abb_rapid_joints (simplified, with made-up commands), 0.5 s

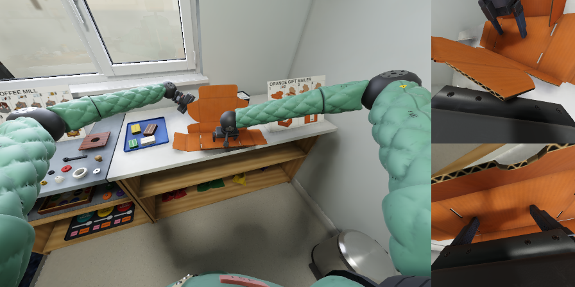R joints 97 37 -115 113 59 -63 83, 772 -93 798, 43 3 -90, -7 100 0, 110. L joints 84 35 -91 80 136 -63 34, 882 43 905, -19 -77 -61, -16 64 -75, 0. Torso joints 583. Base. Camera 146 -4 1348, 73 -4 -68, -6 -100 0
T_ROB_R: MoveAbsJ [97.3,36.9,-115.0,113.2,59.2,-63.0,83.3], v10, fine, tool0;
T_ROB_R: g_MoveTo 109.8;
T_ROB_L: MoveAbsJ [84.4,35.2,-91.0,79.6,135.6,-62.6,33.8], v10, fine, tool0;
T_ROB_L: g_MoveTo 0.0;
Set_torso [583.0];
Set_base [0.0,0.0,0.0];

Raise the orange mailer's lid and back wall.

T_ROB_R: MoveAbsJ [96.8,36.8,-115.2,112.8,59.7,-62.3,82.5], v20, fine, tool0;
T_ROB_L: MoveAbsJ [81.0,35.0,-92.1,79.1,134.8,-60.3,30.9], v150, fine, tool0;
Set_torso [580.4];
Set_base [-0.1,0.1,0.0];
